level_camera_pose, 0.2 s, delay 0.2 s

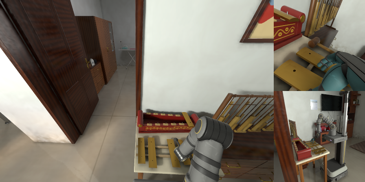R 369 766 343, 1 90 44, 100 -1 -1, 61, tips 13 2 105, 18 76 105, 3 76 106. Base. Camera 818, 0 55 84, 100 0 0
R592692336501590544600499499061t500500500i500500500m500500500 B500500500

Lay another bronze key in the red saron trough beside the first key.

R592699336501593536600499499062
